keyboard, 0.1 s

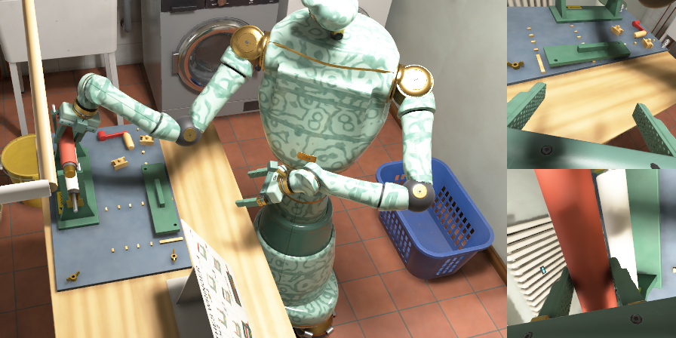R -432 1314 1346, -47 88 -12, 84 48 24, 43. L 104 1359 1242, -81 53 25, 29 -1 96, 110. Base. Camera 1532, 7 71 70, 100 -9 0

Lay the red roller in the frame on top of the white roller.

R> f12 x10
